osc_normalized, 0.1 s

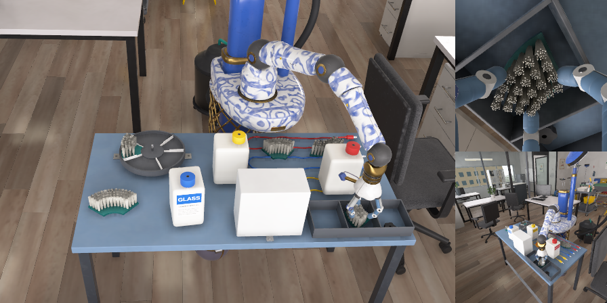R 638 198 52, -1 -1 -100, -26 96 -1, 54, tips 0 -35 146, 31 18 146, -30 17 146. Base. Camera 1658 -620 1272, -74 24 -63, 26 96 6

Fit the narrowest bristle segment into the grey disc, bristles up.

[0.001, 0.001, 0.069, 0.000, 0.000, 0.000, 0.44, 0.000, 0.000, 0.000, 0.000, 0.000, 0.000, 0.000, 0.000, 0.000, 0.000, 0.000, 0.000]
